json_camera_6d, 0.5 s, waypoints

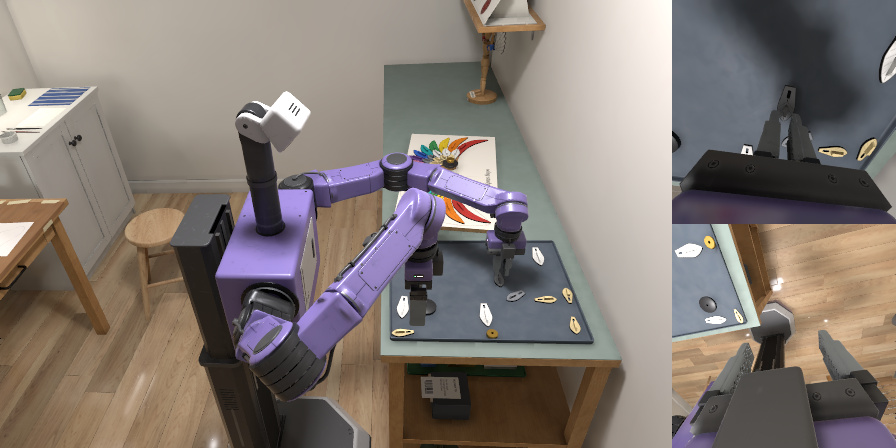R 158 150 1031, 7 80 59, -9 60 -80, 94. L 457 127 1451, 6 80 59, 100 0 -9, 16. Base. Camera 1893, -6 -80 -59
{"right": {"position": [0.158, 0.150, 1.031], "rotation": [0.994, -0.001, -0.108, -0.086, 0.596, -0.798], "gripper": 0.094}, "left": {"position": [0.457, 0.127, 1.451], "rotation": [0.074, -0.596, 0.800, 0.996, -0.003, -0.094], "gripper": 0.016}, "base": [0.000, 0.000, 0.000]}

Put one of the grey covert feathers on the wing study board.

{"right": {"position": [0.158, 0.150, 1.032], "rotation": [0.994, -0.001, -0.108, -0.086, 0.597, -0.798], "gripper": 0.094}, "left": {"position": [0.462, 0.155, 1.468], "rotation": [0.073, -0.595, 0.801, 0.995, -0.008, -0.097], "gripper": 0.016}, "base": [0.000, 0.000, 0.000]}
